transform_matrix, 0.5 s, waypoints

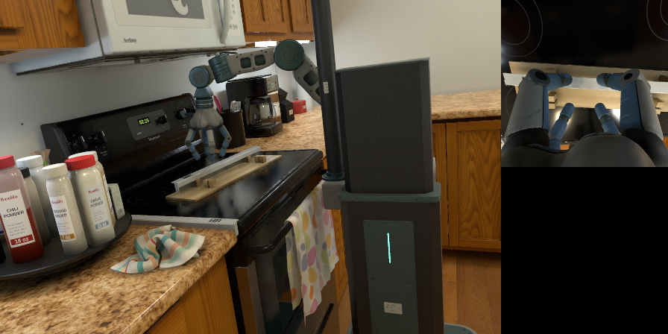R -68 597 1024, 1 9 -100, 63 -77 -6, 65, tips 0 -42 158, 42 0 157, 0 42 157, -42 0 158. Base. Camera -1229 -151 1297, 86 44 -24, 42 -90 -14
matrix: 0.774 0.633 0.011 -0.068 0.630 -0.771 0.088 0.597 0.064 -0.061 -0.996 1.024; gripper: 0.065; thumb: 0.000 -0.042 0.158; index: 0.042 0.000 0.157; middle: 0.000 0.042 0.157; ring: -0.042 0.000 0.158
base: 0.000 0.000 0.000

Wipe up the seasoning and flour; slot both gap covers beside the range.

matrix: 0.810 0.587 0.017 -0.050 0.582 -0.806 0.104 0.604 0.075 -0.075 -0.994 1.021; gripper: 0.066
